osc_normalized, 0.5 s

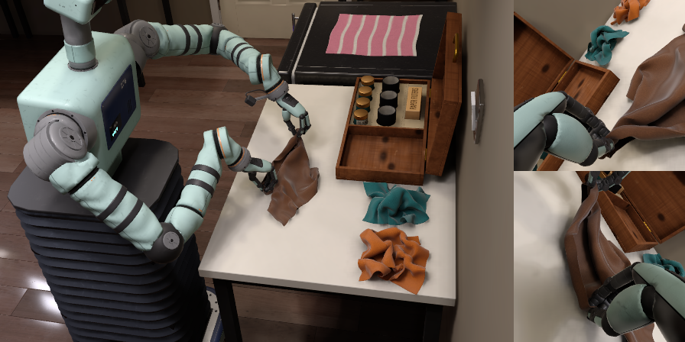R 415 64 12, 0 0 -100, 92 40 0, 0, tips 12 38 102, 18 44 103, 4 46 103. L 479 231 73, 0 0 -100, -97 26 0, 0, tips 13 -35 103, 16 -47 105, 4 -46 104. Base. Camera 771 -1158 1087, -22 75 -62, 97 21 -10

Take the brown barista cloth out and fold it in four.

[0.016, -0.016, 0.053, -0.001, 0.001, -0.014, 1.00, -0.001, 0.006, -0.002, 0.000, -0.007, -0.003, 0.003, -0.012, -0.005, -0.001, 0.003, 0.014, 0.000, 0.000, 0.000, 1.00, 0.000, 0.000, 0.000, 0.000, 0.000, 0.000, 0.000, 0.000, 0.000, 0.000, 0.000, 0.000]
